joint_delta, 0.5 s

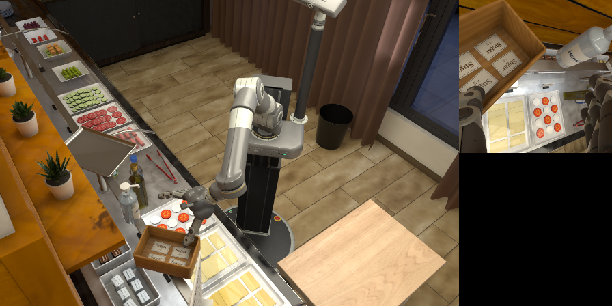R joints 21 37 22 72 -82 90 124, 710 -264 1370, 4 -65 -76, -75 -52 40, 152, tips 0 -93 176, 30 90 178, 0 90 178, -30 90 178. Torso joints 987. Camera 1512 -1 2512, -71 -8 -70, -15 99 4

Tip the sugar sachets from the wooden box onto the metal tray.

R547426524570544512534500t500500500i500500500m500500500r500500500
